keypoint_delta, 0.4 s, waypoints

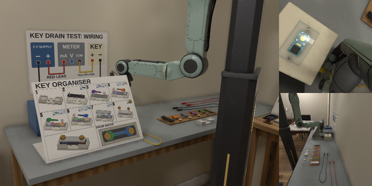R -109 427 1235, -52 80 -30, 70 61 39, 0, tips 22 44 128, 25 67 131, 8 54 77, -13 52 68. Base. Camera 1265, 1 23 97, 100 -3 0

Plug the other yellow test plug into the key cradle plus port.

R492501510501500500501500500t504522486i504479484m500500499r500500499 B500500500
